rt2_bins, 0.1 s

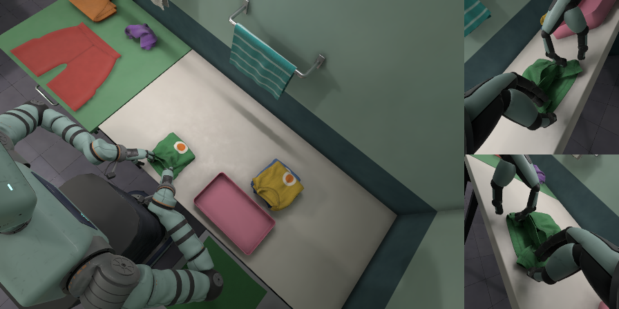R 344 -62 30, 5 18 -98, 83 54 14, 22, tips 13 22 104, 18 56 105, 3 57 105. L 337 46 30, 7 -17 -98, -88 45 -14, 22, tips 13 -22 104, 18 -57 105, 3 -57 105. Base. Camera 286 -330 1037, 29 13 -95, 65 -75 10

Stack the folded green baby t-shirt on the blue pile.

0 126 126 133 126 128 132 163 128 128 128 128 129 128 128 129 128 126 130 133 129 127 124 161 128 128 128 128 128 128 128 128 128 128 128 128
